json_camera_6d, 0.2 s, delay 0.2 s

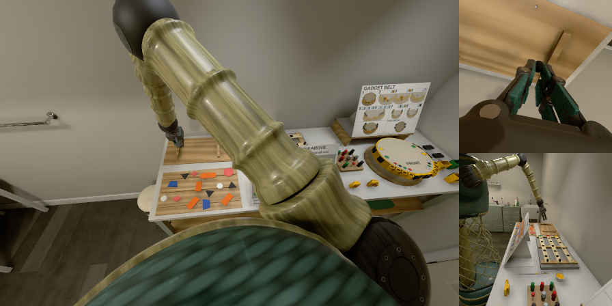R -291 -63 980, -4 32 95, -100 7 -6, 12. Base. Head -27 50. Camera 818, 0 -65 -76
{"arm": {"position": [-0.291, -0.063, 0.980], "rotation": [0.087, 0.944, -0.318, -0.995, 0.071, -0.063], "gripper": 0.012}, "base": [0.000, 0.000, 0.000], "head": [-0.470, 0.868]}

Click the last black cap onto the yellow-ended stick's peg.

{"arm": {"position": [-0.291, -0.063, 0.980], "rotation": [0.087, 0.944, -0.317, -0.995, 0.071, -0.063], "gripper": 0.000}, "base": [0.002, 0.000, -0.022], "head": [-0.470, 0.868]}
